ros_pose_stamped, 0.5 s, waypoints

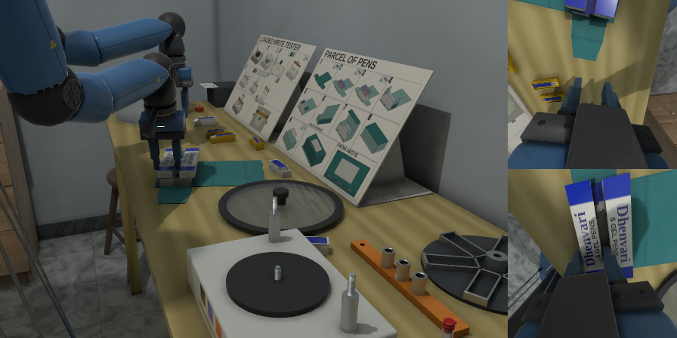R 447 71 41, 12 17 -98, 83 -56 0, 38. L 569 253 103, -2 -3 -100, -83 56 0, 38. Base. Camera 14 -869 413, 55 76 -36, 81 -59 -1
right_pose: {position: {x: 0.4473, y: 0.0706, z: 0.0411}, orientation: {x: -0.877, y: -0.468, z: -0.093, w: 0.049}}
right_gripper: {position: 0.0381}
left_pose: {position: {x: 0.5691, y: 0.2526, z: 0.1029}, orientation: {x: 0.468, y: -0.883, z: 0.010, w: 0.015}}
left_gripper: {position: 0.0381}
base: {forward: 0.0000, left: 0.0000, turn_left: 0.000}

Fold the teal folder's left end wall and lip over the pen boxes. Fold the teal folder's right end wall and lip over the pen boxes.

right_pose: {position: {x: 0.4613, y: 0.0728, z: 0.0661}, orientation: {x: -0.878, y: -0.468, z: -0.092, w: 0.048}}
right_gripper: {position: 0.0781}
left_pose: {position: {x: 0.5691, y: 0.2526, z: 0.1029}, orientation: {x: 0.469, y: -0.883, z: 0.013, w: 0.015}}
base: {forward: -0.0002, left: 0.0002, turn_left: 0.001}
